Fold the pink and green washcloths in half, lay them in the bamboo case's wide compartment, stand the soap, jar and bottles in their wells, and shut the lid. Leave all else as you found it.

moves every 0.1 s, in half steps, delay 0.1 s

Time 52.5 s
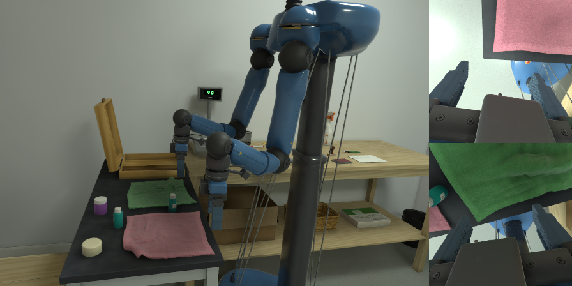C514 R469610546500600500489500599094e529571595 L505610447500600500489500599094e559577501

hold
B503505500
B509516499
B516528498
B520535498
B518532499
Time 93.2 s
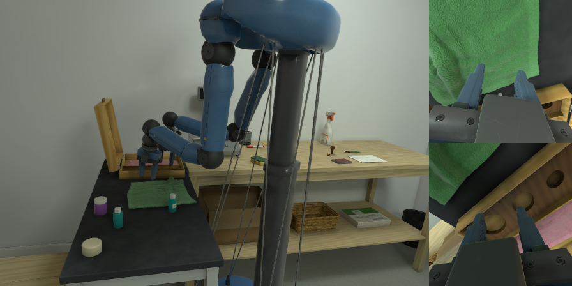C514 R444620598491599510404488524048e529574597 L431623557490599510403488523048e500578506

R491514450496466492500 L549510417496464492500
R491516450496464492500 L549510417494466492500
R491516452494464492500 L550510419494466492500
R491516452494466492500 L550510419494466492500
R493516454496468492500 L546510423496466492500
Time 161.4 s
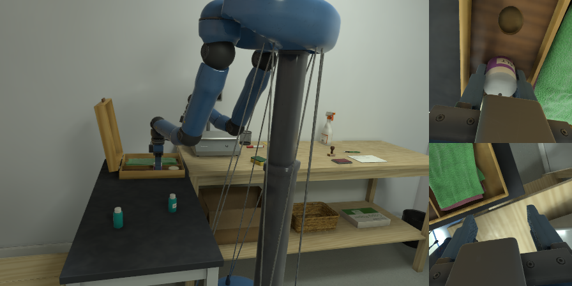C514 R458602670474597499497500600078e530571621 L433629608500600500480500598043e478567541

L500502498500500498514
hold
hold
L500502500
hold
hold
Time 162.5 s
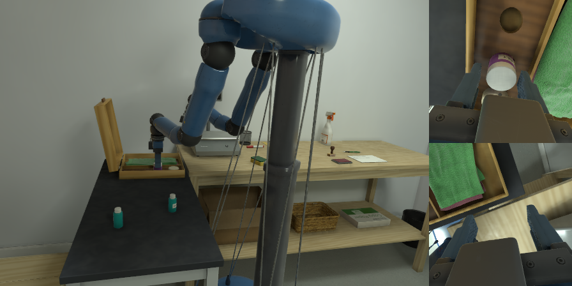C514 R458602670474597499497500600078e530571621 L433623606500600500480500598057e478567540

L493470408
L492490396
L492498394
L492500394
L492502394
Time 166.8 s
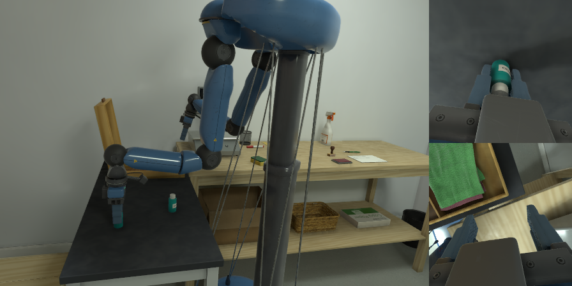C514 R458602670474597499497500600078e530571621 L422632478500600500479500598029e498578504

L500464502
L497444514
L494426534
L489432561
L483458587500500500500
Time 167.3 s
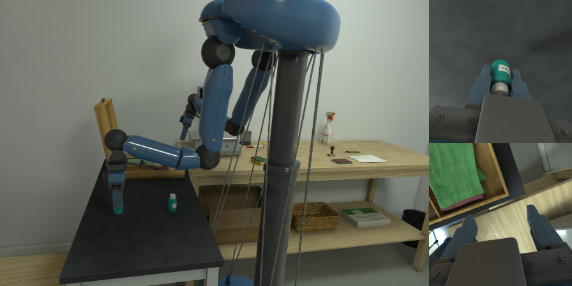C514 R458602670474597499497500600078e530571621 L421618483500600500479500598029e497578504

L480482601
L480496605
L482500607
L480500607
L480500607
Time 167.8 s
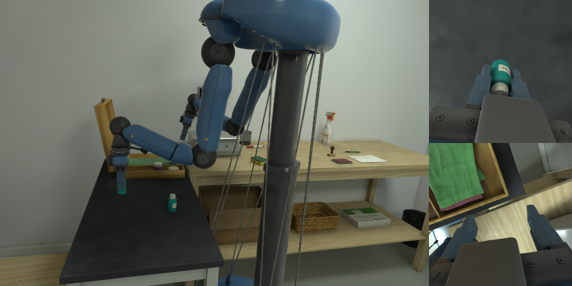C514 R458602670474597499497500600078e530571621 L416614512500600499479501598029e494577506

L480502607
L480502607
L480500607
L480500605
L480500605
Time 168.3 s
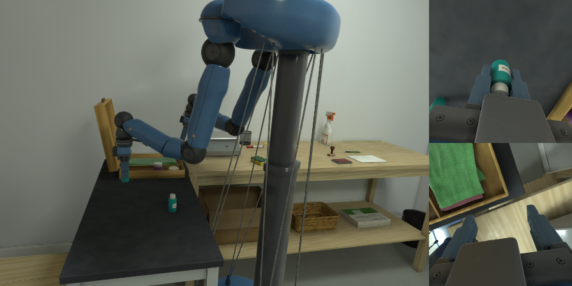C514 R458602670474597499497500600078e530571621 L411614541500600499479501598029e484576512

L480500605
L480500607
L478500607
L480500605
L480500605
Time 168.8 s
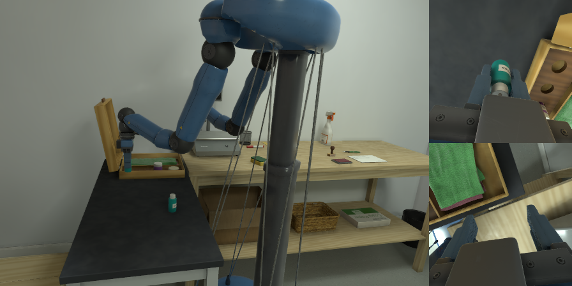C514 R458602670474597499497500600078e530571621 L405614571500600499479501598029e471570525

L480500607
L482510601
L483528591
L486540565502500502500
L492542533
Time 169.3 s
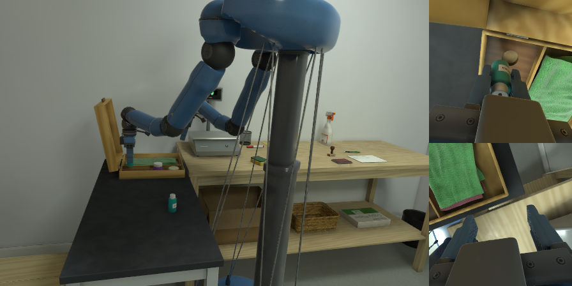C514 R458602670474597499497500600078e530571621 L400619598500600499479501598029e460558543

L498532508
L500514498
hold
L500500498
hold
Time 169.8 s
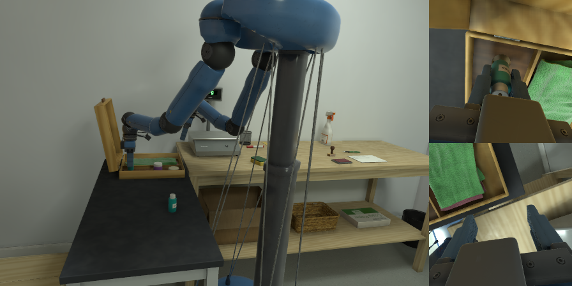C514 R458602670474597499497500600078e530571621 L400624600500600500479500598029e458555546

L500502500
L498506500
L498510500
L498510500
L498510500
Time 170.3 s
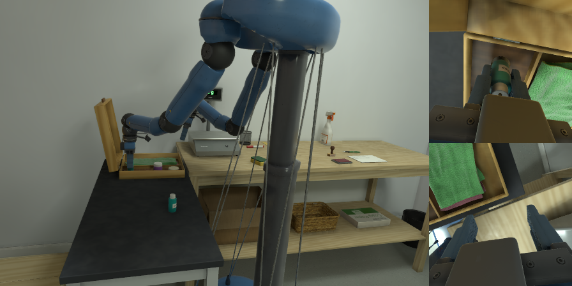C514 R458602670474597499497500600078e530571621 L399626600500600500479500598029e457555546

L500510498
L500510500
L502510500
L502510500
L500510498
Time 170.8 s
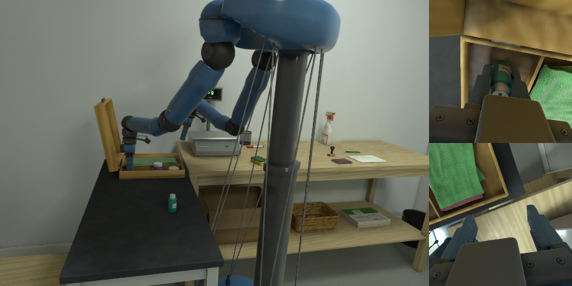C514 R458602670474597499497500600078e530571621 L399629600500600500479500598029e457554547

L500506500
L500502500
hold
hold
L500500500500500500514
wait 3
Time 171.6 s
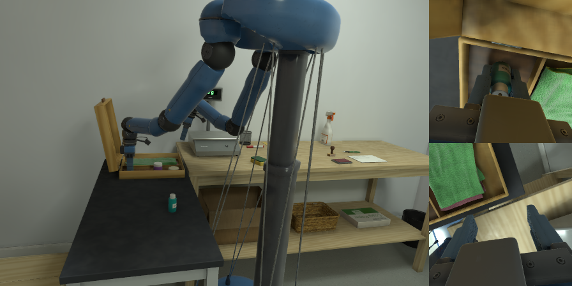C514 R458602670474597499497500600078e530571621 L399630600500600500479500598029e456554547

hold
hold
L502492498
L502472498
L506454492500496500500
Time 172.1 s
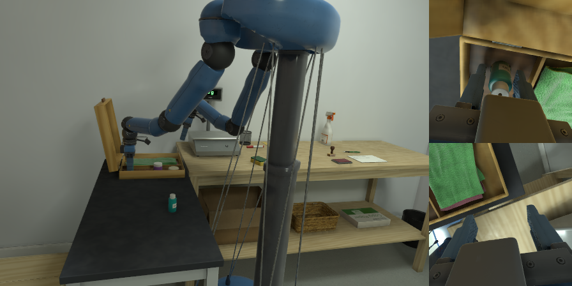C514 R458602670474597499497500600078e530571621 L399629600500600500479500598043e457554547

L520442471498484502500
L535444450496472502500
L550464431496466502500
L558484421496464502500
L561496416496464502500
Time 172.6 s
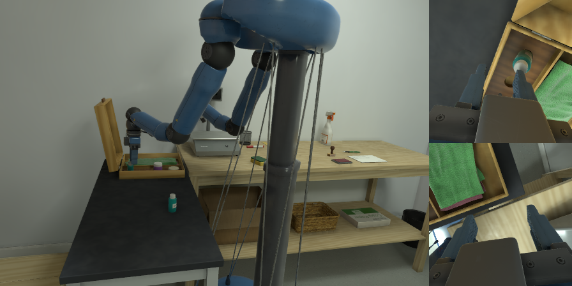C514 R458602670474597499497500600078e530571621 L408617588498600498458501591043e466564537

L561500416494464502500
L561500416494464502500
L561500416494464502500
L561502416496464502500
L559502417496464502500
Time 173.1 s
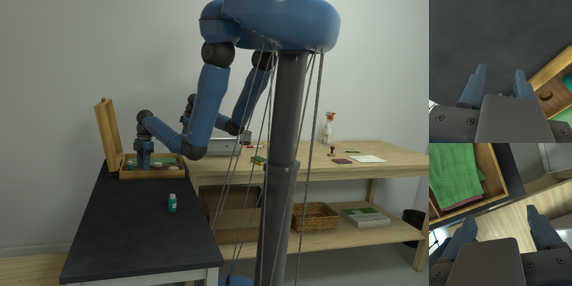C514 R458602670474597499497500600078e530571621 L425616565496600493430502572043e484575520

L561500416496464502500
L559500419496464504500
L556502425496468506500
L552500431498470506500
L550500431496470502500
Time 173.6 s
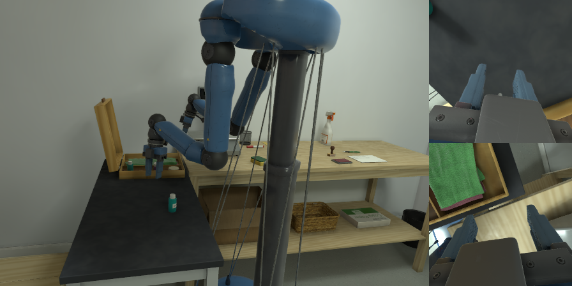C514 R458602670474597499497500600078e530571621 L441616543495599489411500545043e504578504

L552500429494470498500
L556500423494468498500
L558500421494466500500
L559500419496466502500
L556500425496472502500
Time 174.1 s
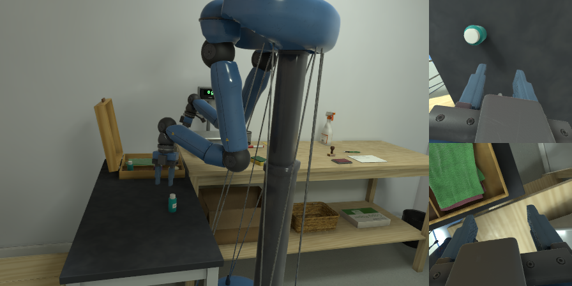C514 R458602670474597499497500600078e530571621 L456616522498599484401501515043e522574492

L545500441498486500500
L530500462498496500500
L515500481
hold
L498500500
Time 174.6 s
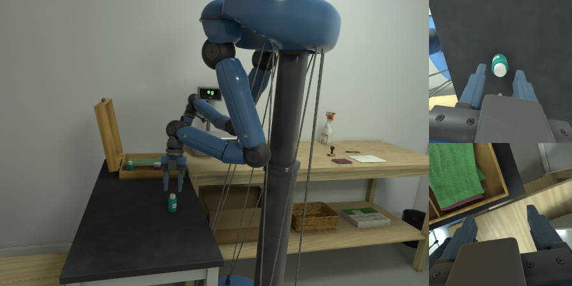C514 R458602670474597499497500600078e530571621 L465616510499599483400500505043e539568490

hold
L500506500500500500506
L500522500
L500538498
L500552498
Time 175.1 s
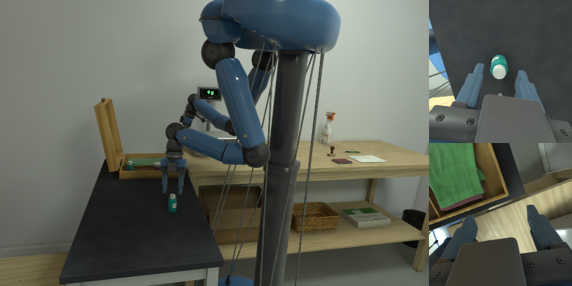C514 R458602670474597499497500600078e530571621 L465620510499598483400500505049e538569490

L498556500
L500546500
L500530500
L500514500
hold
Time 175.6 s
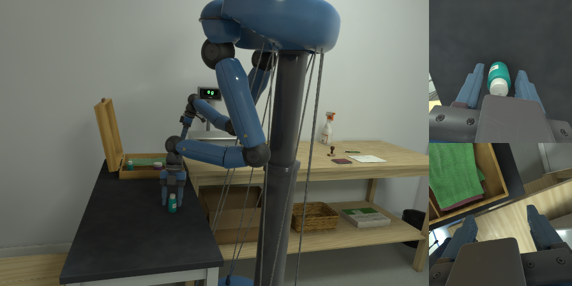C514 R458602670474597499497500600078e530571621 L465631510499598483400500505049e539568490

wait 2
L500498500500500500476
hold
L502500500
hold
L500500500
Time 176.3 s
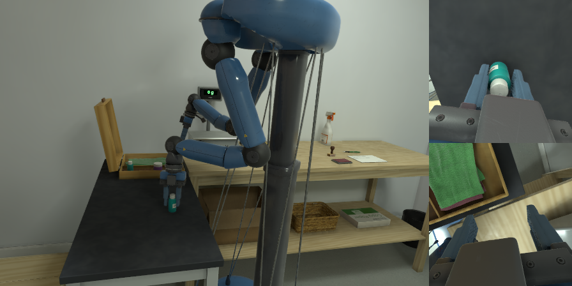C514 R458602670474597499497500600078e530571621 L465631510499598483400500505030e539568490

hold
hold
L500484500
L500462502
L493442514
L484426531
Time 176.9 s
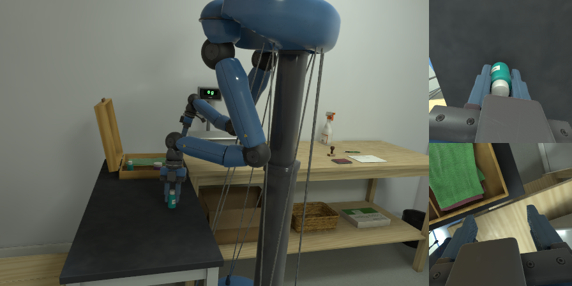C514 R458602670474597499497500600078e530571621 L464626511499598483400500505029e539568489

L471436554500500500500
L458462574502500502500
L451484589504500506500
L451496593507500510500
L453498591506500508500
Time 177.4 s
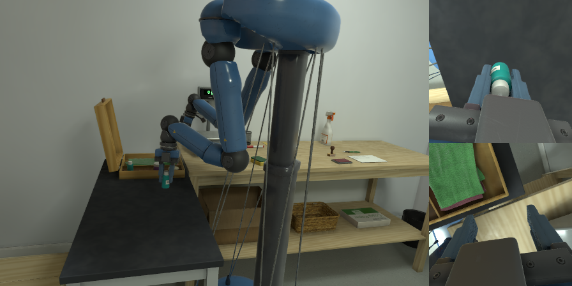C514 R458602670474597499497500600078e530571621 L454614530496599484400496505029e521575491

L453498591506500506500
L453500591
L453500589504500500500
L453500589504500500500
L453500589504500502500
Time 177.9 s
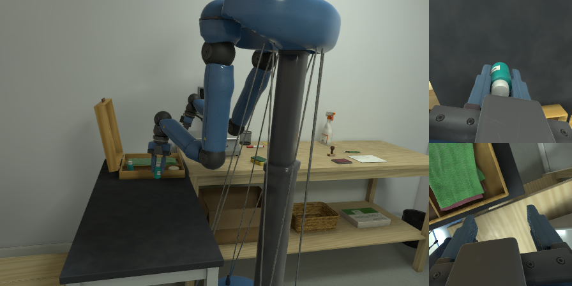C514 R458602670474597499497500600078e530571621 L441614555493599488400493505029e501578505

L453498589502502500500
L453498589498502496500
L455498587494500492500
L455498587493500490500
L453500589496500494500
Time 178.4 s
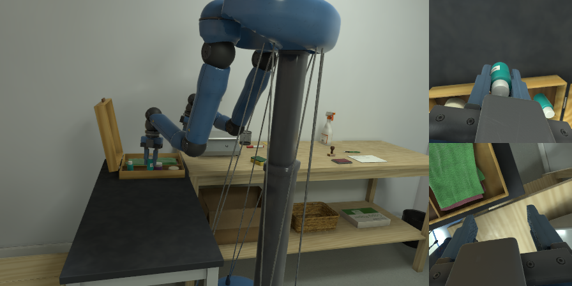C514 R458602670474597499497500600078e530571621 L428614580497599485400497505029e483573527

L453502589496500496500
L456516581
L462532570
L477540547
L491540521
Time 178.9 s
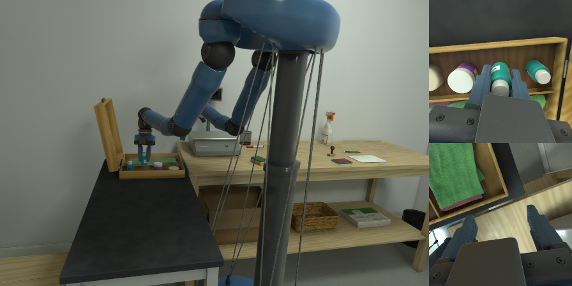C514 R458602670474597499497500600078e530571621 L416619602500598482400501505029e467559548

L498530504
L500512498
hold
hold
hold
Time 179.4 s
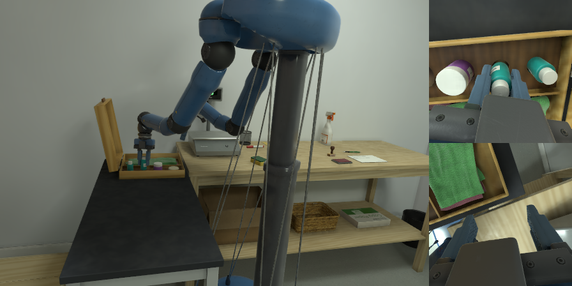C514 R458602670474597499497500600078e530571621 L416624603499598483400500505029e465557551

L500504500
L500508502
L500508502
L500508500
L500510500
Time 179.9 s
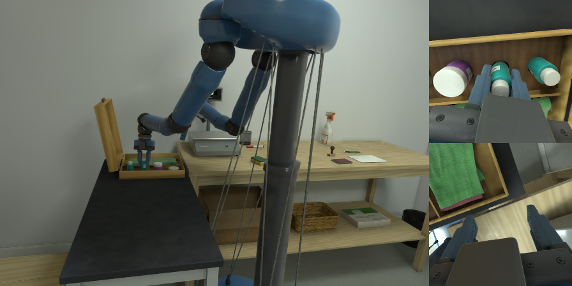C514 R458602670474597499497500600078e530571621 L416626603499598483400500506029e465556551

L500512500
L500510500
L500510500
L500510500
L500508500
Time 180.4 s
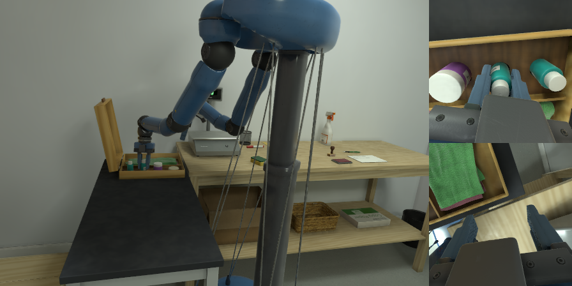C514 R458602670474597499497500600078e530571621 L415629603499598483400500505029e465555552

L500504500
hold
hold
L500498500500500500513
hold
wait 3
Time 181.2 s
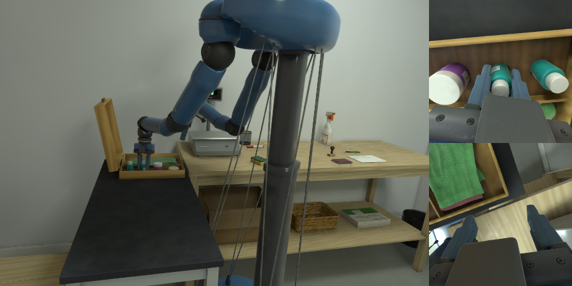C514 R458602670474597499497500600078e530571621 L415630603499598483400500505029e464555552

hold
R496496496 L500494498
R481486489500500502500 L500478498
R465474480500498504500 L500456500
R444460469498496506500 L502432498
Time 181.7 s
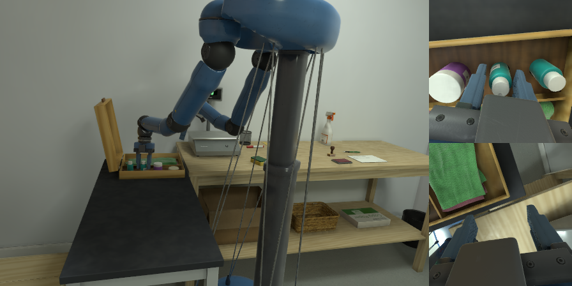C514 R456601669474596499496500600078e529571621 L415628603499598483400500505042e465556552

R430448460498496508500 L505420488
R425446456498496508500 L510426463
R423446454498496508500 L517444439502500502500
R423444454498496508500 L524470421508500508500
R425444456500496508500 L525490412511500511500
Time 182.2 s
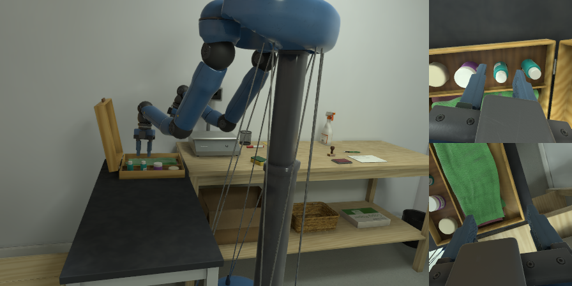C514 R437588658467594497493501600078e518566622 L417609596498599484400499506042e469562544

R425444456500496508500 L527498408509500512500
R423444456498496508500 L527500406507500510500
R423444456498496508500 L527500408505500510500
R423446456498496508500 L527498410502500508500
R426446458498496508500 L527498412
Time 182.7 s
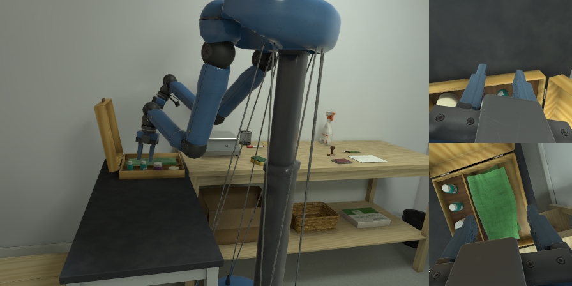C514 R416572646461592495489500599078e503557621 L425608571488599493401488505042e485575522

R426444458499496510500 L523500419498498502500
R423444456499496510500 L518500437
R423446456498496508500 L512498459498500502500
R425446456500496508500 L505500480
R424444458500496508500 L502500494
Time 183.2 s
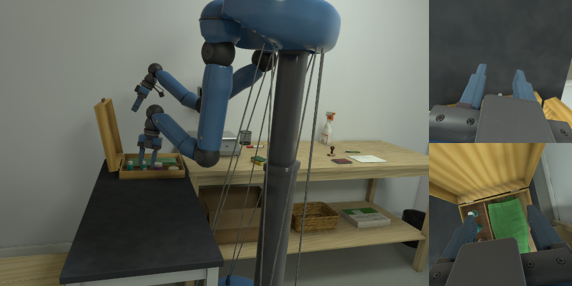C514 R394557634454589492485501599078e488544619 L430607552485599493401485505042e497578509

R424444458498496508500
R426444458499496510500
R428446458499496510500
R432450460498496508500
R448460469500496506500
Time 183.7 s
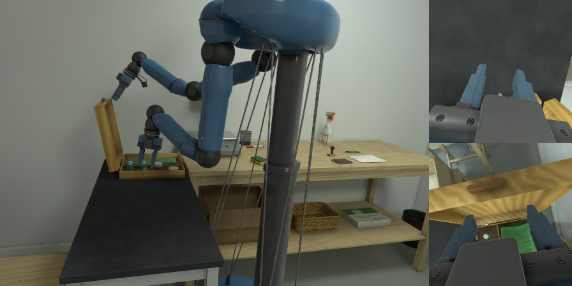C514 R373542622448585490481500598078e475526614 L430607552485599492401485505042e497578509

R467472480500498504500
R484486493
hold
hold
R502500500
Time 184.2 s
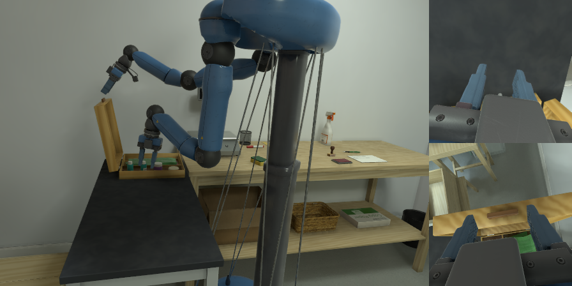C514 R364536617446583489479500598078e470515612 L430607551485599492401485505042e497578509

R500506498 L500500500
R492524498
R488540499500500502500
R488542499
R490536499
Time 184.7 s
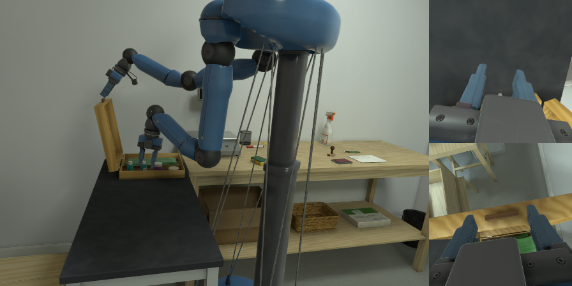C514 R363541617445583489479500598078e471516612 L430607551485599492401485505042e497578509

R494518500
hold
R502500500
hold
R502500500500500500472
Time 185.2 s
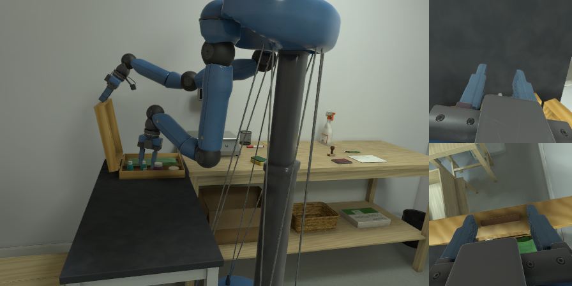C514 R361546617445583489480500598077e471517612 L430607552485599492401485505042e497578509

hold
hold
R500500500
hold
hold
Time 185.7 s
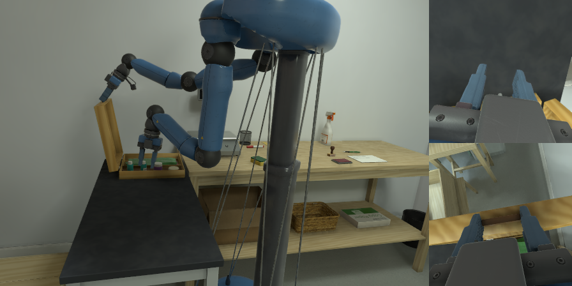C514 R362546616445583489480500598057e471517612 L430607551485599492401485505042e497578509

R504500502
R516496503498498502500
R535492508
R561490513498498504500
R583490517498498508500
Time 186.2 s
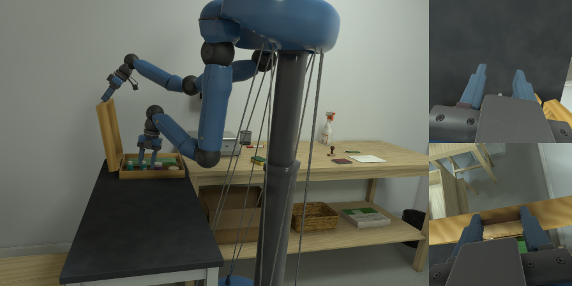C514 R365545617443581488479500598058e473523612 L430607551485599492401485505042e497578509

R593492521496498508500
R597498521498500508500
R597506521499500510500
R595512521497500510500
R593518521498500508500
